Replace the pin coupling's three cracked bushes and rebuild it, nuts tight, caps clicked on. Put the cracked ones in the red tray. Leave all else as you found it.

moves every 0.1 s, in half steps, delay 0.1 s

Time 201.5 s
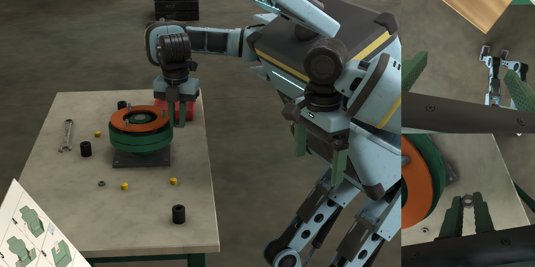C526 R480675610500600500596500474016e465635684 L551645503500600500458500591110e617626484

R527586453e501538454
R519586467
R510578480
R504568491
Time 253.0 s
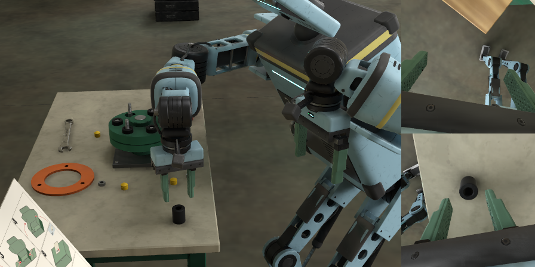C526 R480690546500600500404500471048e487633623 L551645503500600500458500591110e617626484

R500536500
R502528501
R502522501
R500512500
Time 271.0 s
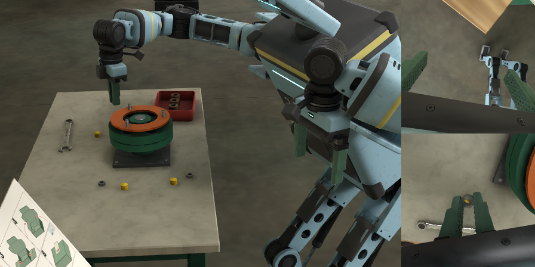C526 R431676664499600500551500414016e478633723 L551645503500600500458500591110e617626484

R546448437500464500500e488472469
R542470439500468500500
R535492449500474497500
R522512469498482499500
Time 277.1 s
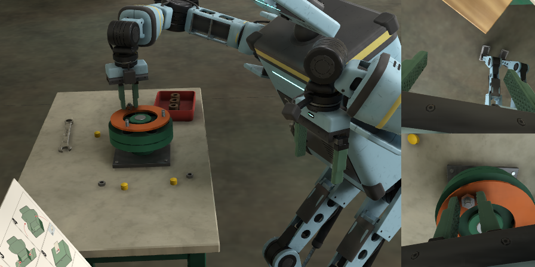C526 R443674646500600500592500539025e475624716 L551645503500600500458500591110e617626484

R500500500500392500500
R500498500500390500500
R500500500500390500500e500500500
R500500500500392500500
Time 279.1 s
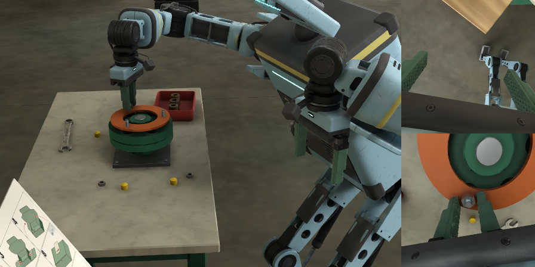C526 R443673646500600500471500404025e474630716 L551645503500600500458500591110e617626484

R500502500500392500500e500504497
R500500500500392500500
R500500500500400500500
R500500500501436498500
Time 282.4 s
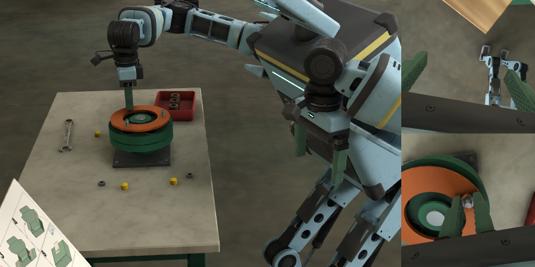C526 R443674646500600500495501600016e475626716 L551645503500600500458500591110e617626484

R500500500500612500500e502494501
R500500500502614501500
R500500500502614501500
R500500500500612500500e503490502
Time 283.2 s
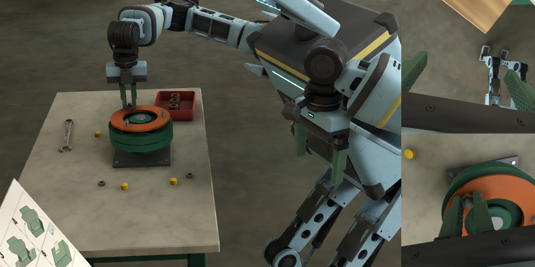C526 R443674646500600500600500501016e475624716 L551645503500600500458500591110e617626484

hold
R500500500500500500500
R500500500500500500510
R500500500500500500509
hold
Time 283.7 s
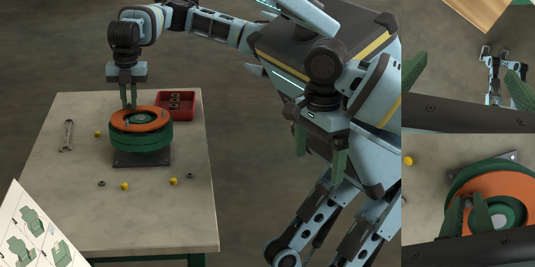C526 R443674646500600499600500496017e475624716 L551645503500600500458500591110e617626484

hold
R500500500502492501500
R500500500500456500500
R500500500500416500500e500500500
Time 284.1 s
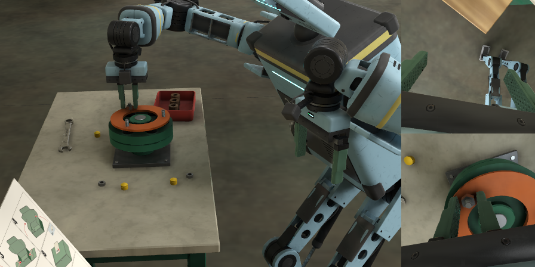C526 R443674646500600500600500499025e475624716 L551645503500600500458500591110e617626484

R499500502500396500500
R500500500500392500500
R500500500501390498500e500504503
R500500500501390498500
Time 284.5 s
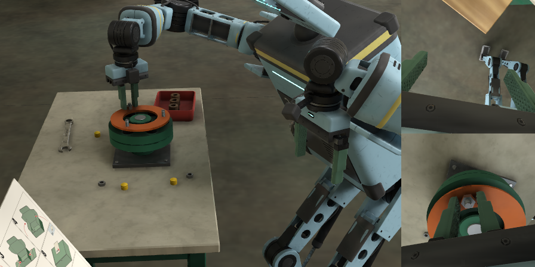C526 R443674646500600500578500563025e475625716 L551645503500600500458500591110e617626484

R501500498500390500500
R500502500498392499500e498506499
R500500500500392500500
R500498500500390500500
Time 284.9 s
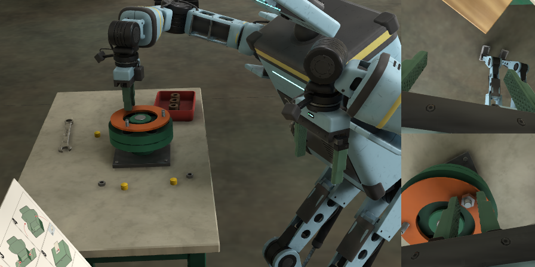C526 R443674646500600500508500600025e475626716 L551645503500600500458500591110e617626484

R500500500501390498500e498502496
R500500500501392498500
R500500500500392500500
R500500500500392500500e500504503
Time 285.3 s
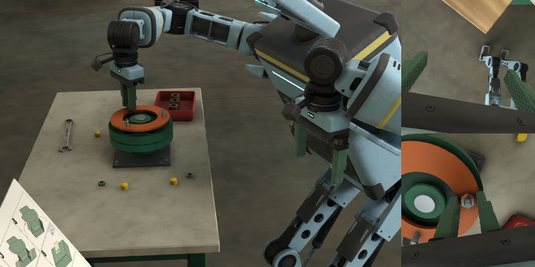C526 R443674646500600500433500574025e474627716 L551645503500600500458500591110e617626484

R500500500500392500500
R500500500500392500500
R500502500500390500500e500502500
R500500500500392500500
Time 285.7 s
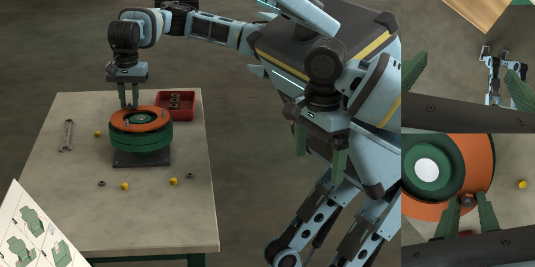C526 R443674646500600500400500504025e474629716 L551645503500600500458500591110e617626484

R500500500500392500500
R500500500500392500500
R500500500500392500500e500500497
R500500500500392500500
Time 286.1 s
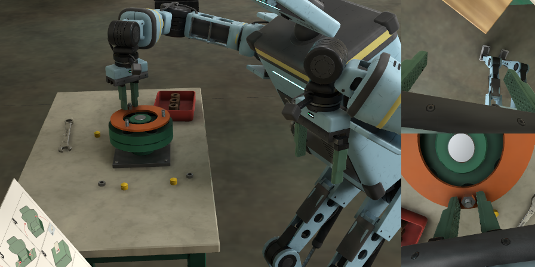C526 R443674646500600499428500431025e474630716 L551645503500600500458500591110e617626484

R500500500500390500500
R500500500500392500500e500502497
R500500500500392500500
R500500500500398500500
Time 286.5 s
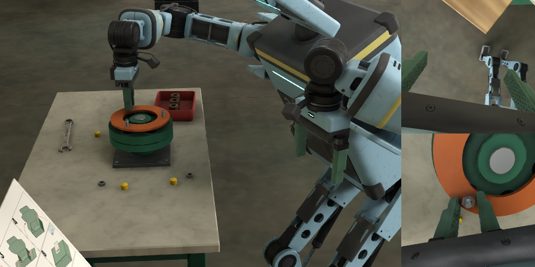C526 R443674646500600500500500400025e474630716 L551645503500600500458500591110e617626484

R500500500500436500500
R500500500500476500500
hold
hold
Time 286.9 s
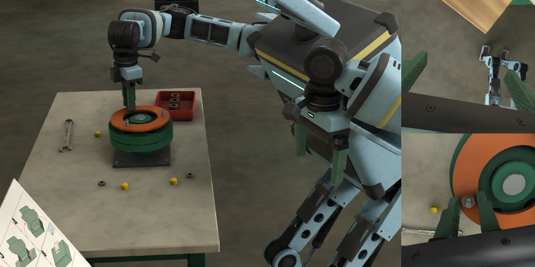C526 R443674646500600499547500412025e474631716 L551645503500600500458500591110e617626484

R500500500500500500483
hold
hold
hold
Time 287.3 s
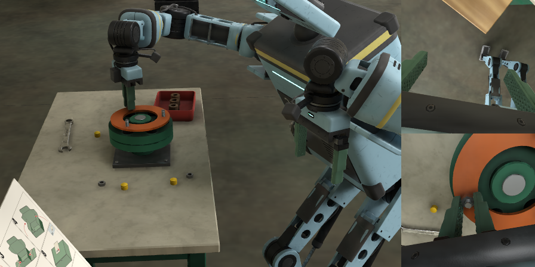C526 R443674646500600499548500412016e474631716 L551645503500600500458500591110e617626484

R500500500500508500500
R500500500500548500500e498494499
R500500500500590500500
R500500500500608500500e500492500
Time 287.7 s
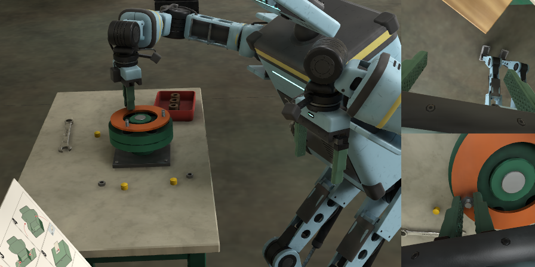C526 R443674646500600499534500406016e474631716 L551645503500600500458500591110e617626484

R500500500500612500500
R499500502500614500500
R499500502500612500500e500494500 Le499500502
R499500502500612500500
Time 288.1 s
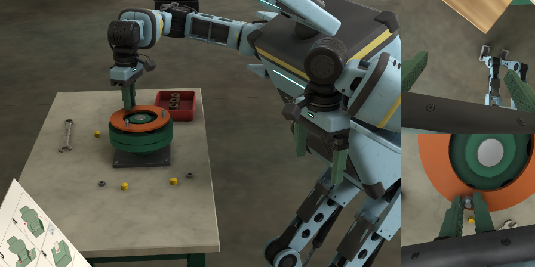C526 R443674646500600499455500411016e474630716 L551645503500600500458500591110e617625484

R499500502500614500500
R499500502500614500500e501490498
R499500502502614501500
R499500502502612501500
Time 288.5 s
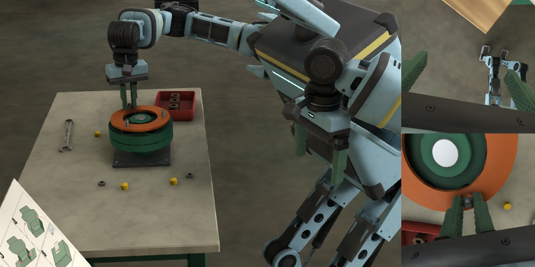C526 R443674646500600499403500474016e474629716 L551645503500600500458500591110e617625484

R499500502500612500500
R499500502500612500500e503490502
R499500502502614501500
R500500500502614501500
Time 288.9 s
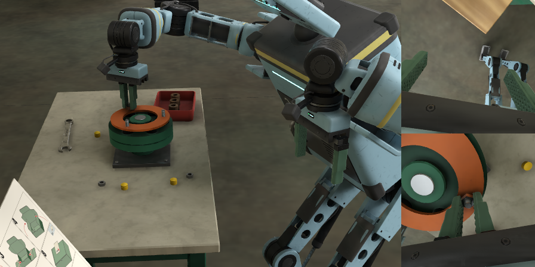C526 R443674646500600499416501554016e474627716 L551645502500600500458500591110e617625484

R499500502500614500500
R499500502500612500500e502494501
R499500502502612501500
R500500500502614501500
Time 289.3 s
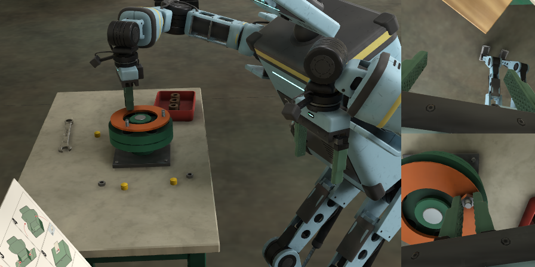C526 R443674646500600499484501599016e475627716 L551645503500600500458500591110e617625484

R500500500502614501500e503490502
R500500500502612501500
R500500500502612501500
R500500500502614501500
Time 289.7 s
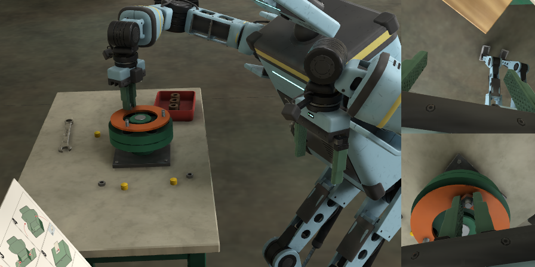C526 R443674646500600499563500578016e475625716 L551645503500600500458500591110e617625484

R500500500500606500500e503490502
R500500500500566500500
R500500500502524501500
hold
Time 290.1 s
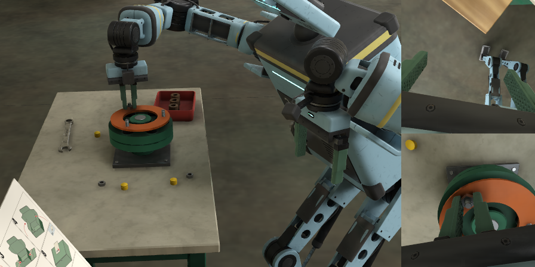C526 R443674646500600499598500519016e475624716 L551645503500600500458500591110e617625484

hold
R500500500500500500510
R500500500500500500509
hold
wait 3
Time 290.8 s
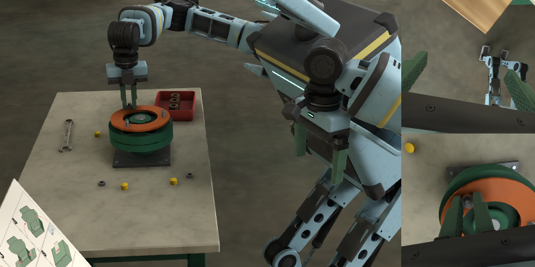C526 R443674646500600500599500517016e475624716 L551645503500600500458500591110e617625484

hold
hold
R500500500500492500500
R500500500500454500500
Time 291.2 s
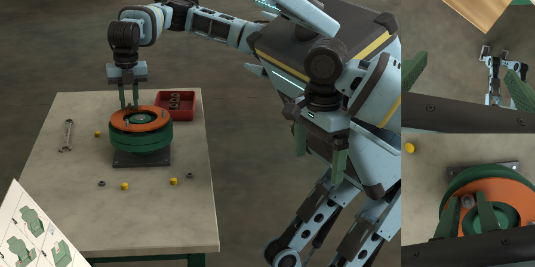C526 R443674646500600500598500518025e475624716 L551645503500600500458500591110e617625484

R499500502500414500500
R499500502500396500500e500504503
R500500500500394500500
R501500498500392500500
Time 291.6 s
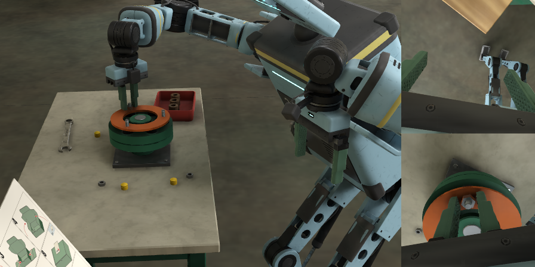C526 R443674646500600500570501571025e475625716 L551645503500600500458500591110e617625484

R500502500501390498500e498506499
R500500500501392498500
R500500500500392500500
R500500500500390500500e500500500
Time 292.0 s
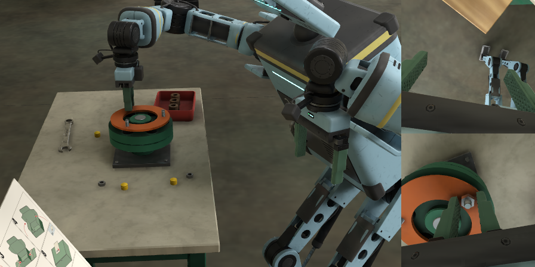C526 R443674646500600500497500600025e475626716 L551645503500600500458500591110e617625484

R500500500500390500500
R500498500500392500500
R500500500501392498500
R500500500500392500500e498502496
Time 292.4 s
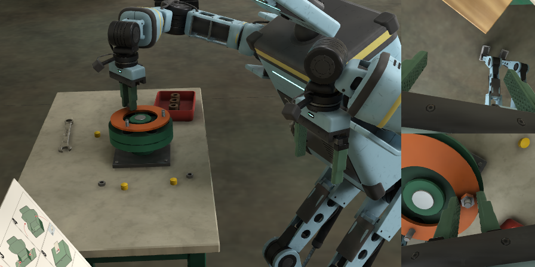C526 R443674646500600500426500567025e475627716 L551645503500600500458500591110e617625484

R500502500500392500500
R500500500500390500500
R500500500500392500500e500502500
R500500500500392500500
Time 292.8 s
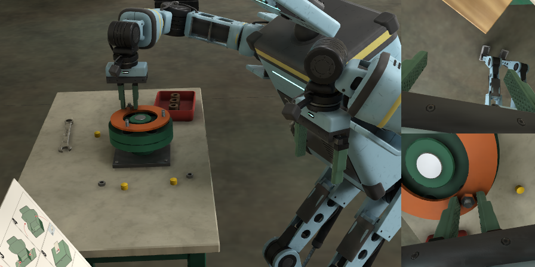C526 R443674646500600499400500493025e474629716 L551645503500600500458500591110e618625484

R500500500500392500500
R500500500500390500500e500502500
R500500500500390500500
R500498500500392500500
